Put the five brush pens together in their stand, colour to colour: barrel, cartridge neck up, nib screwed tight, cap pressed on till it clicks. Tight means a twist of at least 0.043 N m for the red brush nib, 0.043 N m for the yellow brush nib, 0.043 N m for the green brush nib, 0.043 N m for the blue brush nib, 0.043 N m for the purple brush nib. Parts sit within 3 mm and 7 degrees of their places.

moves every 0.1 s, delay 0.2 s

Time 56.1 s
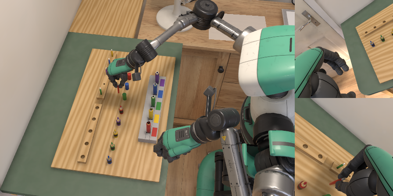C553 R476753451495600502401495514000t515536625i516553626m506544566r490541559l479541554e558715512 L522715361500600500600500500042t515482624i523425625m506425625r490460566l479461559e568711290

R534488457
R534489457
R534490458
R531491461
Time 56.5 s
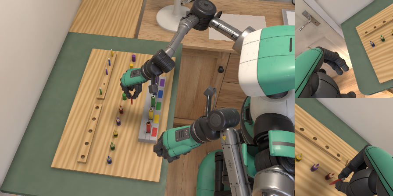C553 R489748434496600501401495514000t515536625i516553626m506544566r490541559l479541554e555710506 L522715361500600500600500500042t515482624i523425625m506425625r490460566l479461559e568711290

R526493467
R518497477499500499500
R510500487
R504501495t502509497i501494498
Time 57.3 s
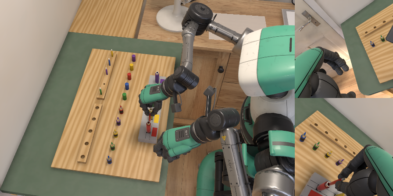C553 R505745414496600500401496515000t515535625i516553626m506544566r490541559l479541554e549706494 L522715361500600500600500500042t515482624i523425625m506425625r490460566l479461559e568711290

R498505500503500500500
R498505501503500501500
R499505501
R500503500
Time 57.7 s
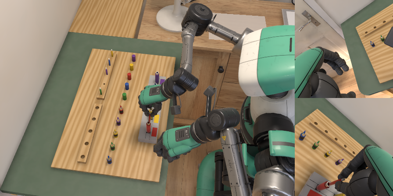C553 R504746414496600503401496514000t515535625i516552626m506544566r490541559l479541554e549706493 L522715361500600500600500500042t515482624i523425625m506425625r490460566l479461559e568711290

R500502500
R500502500
hold
hold
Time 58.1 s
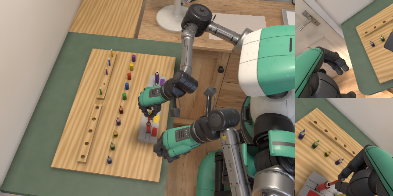C553 R504748415496600505401495514000t515535625i516552626m506544566r490541559l479541554e549706493 L522715361500600500600500500042t515482624i523425625m506425625r490460566l479461559e568711290

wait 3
R500501500
R500502500
R500504500
R500504500
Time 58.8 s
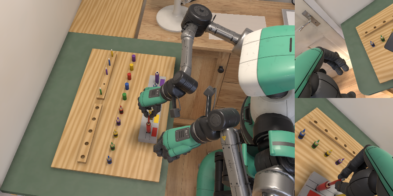C553 R504748415496600505401495514000t515535625i516552626m506544566r490541559l479541554e549706493 L522715361500600500600500500042t515482624i523425625m506425625r490460566l479461559e568711290

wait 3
Rt501505499i500498500
R500499500t500501500i500501500
Rt500499500
Rt500499500i500502501
Rt500498500i499503501
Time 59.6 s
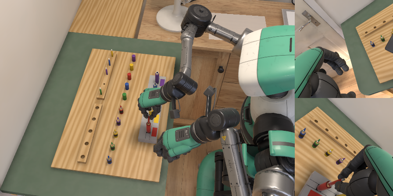C553 R503749415496600505401495514000t515534625i516552626m506544566r490541559l479541554e549707493 L522715361500600500600500500042t515482624i523425625m506425625r490460566l479461559e568711290

Rt500498500i499505501
Rt500493499i498511500m500499503r500500502l500500502
R501500499t500489499i499514499m500499505r500498503l500498503
R505501496499500501500t500486499i499518499m500500506r501498504
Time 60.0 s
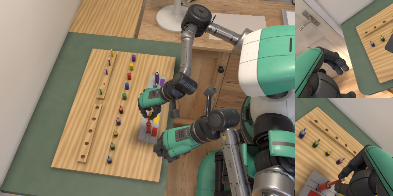C553 R503749415496600505401495514003t515532626i516555627m506544566r490541559l479541554e549707493 L522715361500600500600500500042t515482624i523425625m506425625r490460566l479461559e568711290

R509503493498500502500t500485500i500517499m500500504l501499503
R510506492498500502500t500491500r500500502
R509508494498500502500t500497500m500500502r500500502
R506508496l500500502
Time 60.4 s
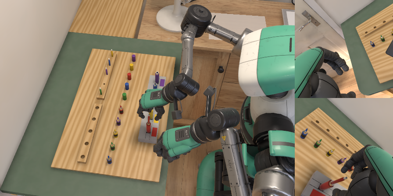C553 R505750413494600503401494514026t515518625i515573626m506544572r490539563l478539557e548707492 L522715361500600500600500500042t515482624i523425625m506425625r490460566l479461559e568711290

R502507499499500501500r500501502
R500509500
R500513500
R500517500
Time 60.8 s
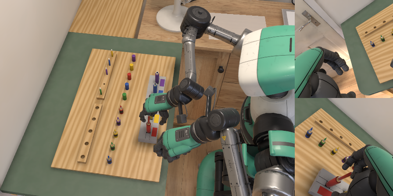C553 R507753411492600501401492514031t515515625i515578626m506544574r490540565l479539559e548708492 L522715361500600500600500500042t515482624i523425625m506425625r490460566l479461559e568711290

R500519501
R501522501
R500522501m499500503
R500522501
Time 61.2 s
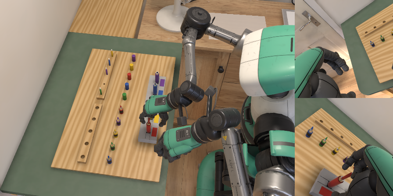C553 R507756411490600501402490514031t515515625i515578626m506544572r490540566l479539560e548710492 L523715361500600500600500500042t515482624i523425625m506425625r490460566l479461559e568711290

R500523501m499500504
R501523500
R501522500
R501517500m500499505
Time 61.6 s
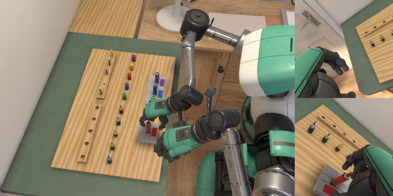C553 R507762411490600501402490514031t515515625i515578626m506544572r490540566l479539560e547712492 L523715361500600500600500500042t515482624i523425625m506425625r490460566l479461559e568711290

hold
Rm501499505
Rm501499506
Rt500503500i500497500m500500504
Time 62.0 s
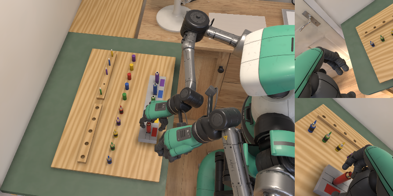C553 R507763411489599501402489515031t515515625i515578626m506544572r490540566l479539560e547713492 L523715361500600500600500500042t515482624i523425625m506425625r490460566l479461559e568711290

R501511501t500509500i500491500m500500503
R501504501t500503500i500498500m500500502
R500491501t500507499i500494499m500500499r500500498l500500498
R500477501t500506499i500494499m500500497r500500497
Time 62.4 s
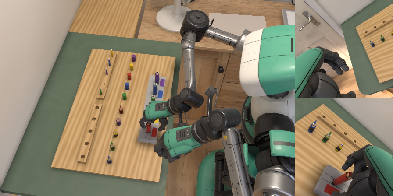C553 R507763411489599502402489514027t515518625i515575626m506544572r490540566l479539560e547713492 L523715361500600500600500500042t515482624i523425625m506425625r490460566l479461559e568711290

R498472506l501500497
R496478513500501500500t500504499m500500497r500500497
R489489526500503499500t500501501i500500501m500500504r500500502l500500502
R483495538499504499500t500501500i500499500m500500504r500500502l500500502
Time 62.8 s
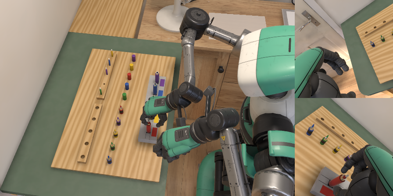C553 R507756412492600501401492514016t515525624i515568625m506544570r490540564l479539558e548710493 L522715361500600500600500500042t515482624i523425625m506425625r490460566l479461559e568711290

R479500548499505499500t500499501i500500501m500500504r500500503l500500503
R479501551500505500500l500500501
R479501552500505500500
R478501552500505500500
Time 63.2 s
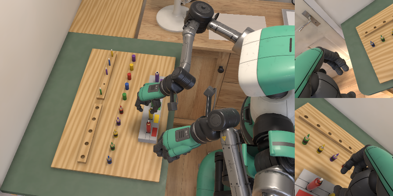C553 R501753426493600501402493519014t515527624i515567625m507543573r490540565l479539559e553710503 L522715361500600500600500500042t515482624i523425625m506425625r490460566l479461559e568711290

R477502553500505499500
R478503552500505499500
R478503552500505500500
R478503552500505500500e518503517
